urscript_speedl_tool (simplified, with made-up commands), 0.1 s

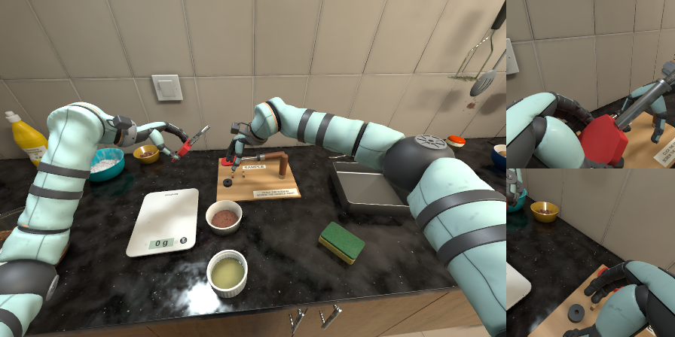R -60 368 480, -37 89 -28, -32 16 93, 45, tips 13 11 105, 18 68 106, 4 69 106. L -183 289 438, 69 73 -2, -13 10 -99, 46, tips 8 -11 104, 18 -69 105, 3 -70 105. Base. Head -6 33. Camera 498, 1 63 78, 100 -1 0

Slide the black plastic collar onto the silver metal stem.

right: speedl(in_tool([-0.015, 0.077, 0.088, -0.21, -0.70, -0.09]), a=5)
right: rq_move(111)
right: set_thumb([0.000, 0.000, 0.000])
right: set_index([0.000, 0.000, 0.000])
right: set_middle([0.000, 0.000, 0.000])
left: speedl(in_tool([-0.078, -0.045, -0.044, 0.43, -0.57, 0.02]), a=5)
left: rq_move(158)
left: set_thumb([0.000, 0.000, 0.000])
left: set_index([0.000, 0.000, 0.000])
left: set_middle([0.000, 0.000, 0.000])
set_base([0.000, 0.000, 0.00])
set_head([0.00, 0.00])
